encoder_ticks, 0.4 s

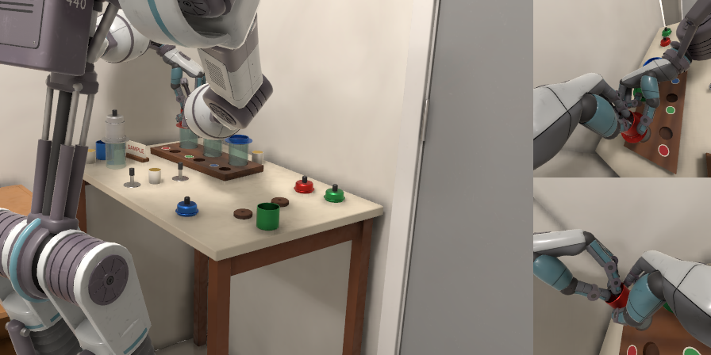R joints 66 -17 -74 34 -32 -20 163, 856 433 116, 32 87 -37, 94 -35 -1, 30, tips 21 22 153, 23 89 155, 9 56 79. L joints 70 33 -27 41 76 -82 -72, 855 444 156, 0 0 -100, -48 88 0, 1, tips 23 -47 152, 34 -69 154, 8 -68 153. Torso joints 541. Base. Camera -803 -813 581, 82 48 -30, 51 -86 4
2803,1855,1206,2435,1689,1818,3899,30,21,22,153,23,89,155,9,56,79,2848,2427,1736,2514,2908,1120,1224,1,23,-47,152,34,-69,154,8,-68,153,541,0,0,2048

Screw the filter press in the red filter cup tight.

2802,1854,1206,2433,1685,1820,3900,16,20,35,151,24,75,152,9,56,79,2852,2423,1734,2507,2906,1121,1225,1,22,-45,152,34,-72,154,9,-72,154,541,0,0,2048
